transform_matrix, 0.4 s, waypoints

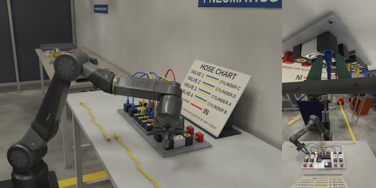R 574 -239 75, 35 61 -71, -87 50 0, 26. Base. Camera 69 -1106 551, 39 87 -30, 92 -40 2
matrix: -0.355 -0.867 0.350 0.574 -0.620 0.499 0.606 -0.239 -0.700 -0.002 -0.714 0.075; gripper: 0.026
base: 0.000 0.000 0.000

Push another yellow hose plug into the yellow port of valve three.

matrix: -0.350 -0.883 0.313 0.560 -0.701 0.469 0.537 -0.257 -0.621 -0.032 -0.783 0.091; gripper: 0.024
